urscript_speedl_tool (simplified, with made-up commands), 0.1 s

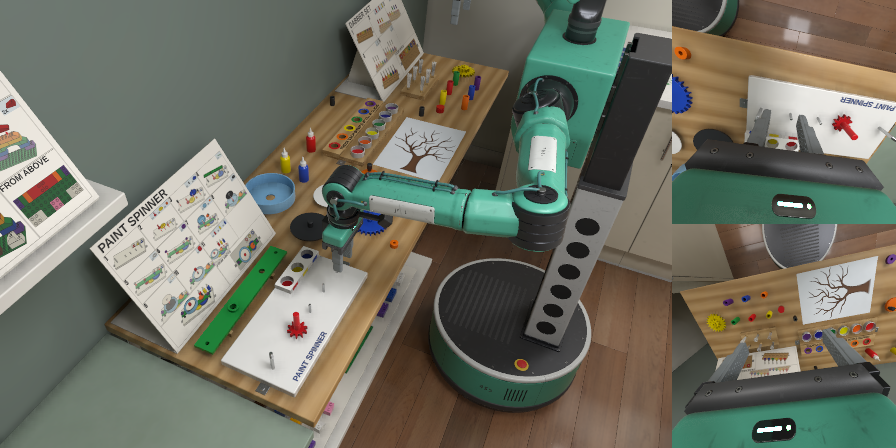R 372 691 1672, 0 100 0, -45 0 -89, 110. L 11 926 876, -1 100 -1, -44 -1 -90, 39. Base. Camera 1050, 0 68 73, 100 0 0

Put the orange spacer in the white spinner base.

right: speedl(in_tool([0.000, 0.000, 0.000, 0.00, 0.00, 0.00]), a=5)
right: rq_move(0)
left: speedl(in_tool([0.060, -0.244, 0.002, 0.00, 0.00, 0.00]), a=5)
left: rq_move(165)
set_base([0.000, 0.000, 0.00])
